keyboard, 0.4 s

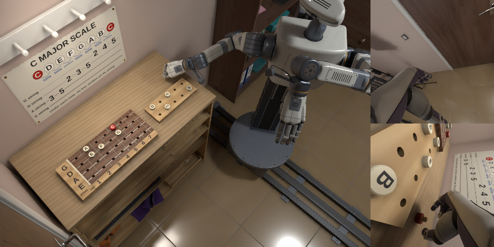R -72 1354 1113, -37 71 60, -85 0 -53, 29, tips 15 16 124, 15 77 126, 7 43 74, -10 40 66, -22 39 60. L 344 968 559, 0 100 0, 22 0 98, 96, tips 15 12 123, 21 -106 124, 4 -106 125, -13 -107 122, -28 -104 102. Base. Camera 1400, 1 86 51, 100 -1 0

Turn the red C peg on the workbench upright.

R> d1 f1
